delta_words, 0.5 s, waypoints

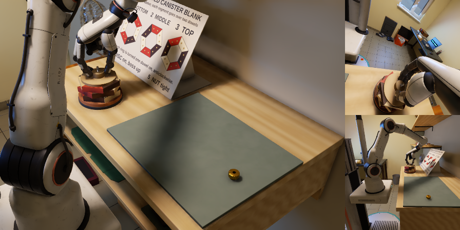R -232 554 1044, 0 100 -1, -99 0 -12, 31, tips 22 41 177, 34 94 178, 9 93 177, -15 61 79, -31 59 72. Base. Camera 661, 1 57 82, 100 -2 0

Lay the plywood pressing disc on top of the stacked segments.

R right 0 open 7t500496500i500504500m500504500r500500500l501499500 B500500500
